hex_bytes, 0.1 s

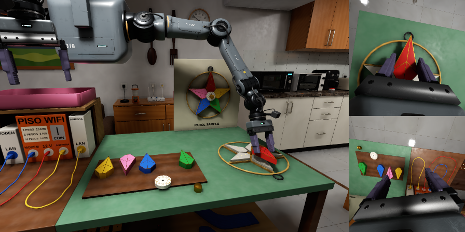R -317 18 407, 6 100 -2, -88 4 -48, 94. L 375 321 630, 10 89 -45, -98 2 -18, 57. Base. Camera 396, 0 27 96, 100 0 0

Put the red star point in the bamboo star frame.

8008008008008008000007FB8028067F67FC7FD6D6800800800
